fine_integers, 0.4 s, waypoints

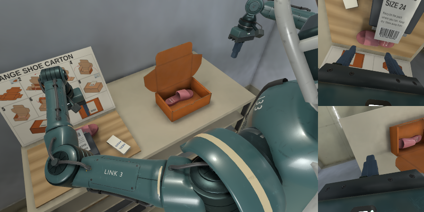R 486 -300 196, 0 18 -98, 1 98 18, 0. L 576 422 128, 9 1 -100, -2 100 1, 80. Base. Camera -15 362 696, 60 -31 -73, -50 -86 -4
48605,-30002,19573,-108,-31247,-2846,0,57587,42190,12770,-321,30550,182,7964,0,0,0

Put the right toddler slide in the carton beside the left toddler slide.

48611,-29997,19579,-105,-31251,-2846,0,57920,42268,5823,-762,30559,206,6643,-13,-16,-1
